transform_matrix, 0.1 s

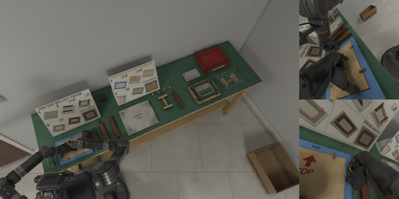R 436 -133 13, 0 1 -100, 92 -39 0, 0, tips 15 36 107, 19 54 107, 6 45 63, -10 43 57, -22 41 51. L 369 32 25, 0 0 -100, -6 100 0, 69, tips 16 11 122, 16 -103 125, 6 -44 74, -10 -40 66, -21 -39 60. Base. Camera -244 -359 1709, 41 -21 -89, -43 -90 1
right matrix: 0.391 0.920 -0.001 0.436 0.920 -0.391 0.006 -0.133 0.005 -0.003 -1.000 0.013; gripper: 0.000; thumb: 0.015 0.036 0.107; index: 0.019 0.054 0.107; middle: 0.006 0.045 0.063; ring: -0.010 0.043 0.057; little: -0.022 0.041 0.051
left matrix: -0.998 -0.063 0.003 0.369 -0.063 0.998 0.000 0.032 -0.003 0.000 -1.000 0.025; gripper: 0.069; thumb: 0.016 0.011 0.122; index: 0.016 -0.103 0.125; middle: 0.006 -0.044 0.074; ring: -0.010 -0.040 0.066; little: -0.021 -0.039 0.060
base: 0.000 0.000 0.000

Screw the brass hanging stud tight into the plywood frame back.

right matrix: 0.554 0.833 -0.007 0.434 0.833 -0.554 -0.002 -0.133 -0.005 -0.005 -1.000 0.014; thumb: 0.022 0.055 0.092; index: 0.022 0.039 0.099; ring: -0.010 0.043 0.056
left matrix: -0.997 -0.075 -0.005 0.367 -0.075 0.997 0.028 0.037 0.003 0.028 -1.000 0.010; gripper: 0.054; thumb: 0.019 0.009 0.123; index: 0.015 -0.091 0.127; middle: 0.007 -0.044 0.074; ring: -0.010 -0.040 0.067
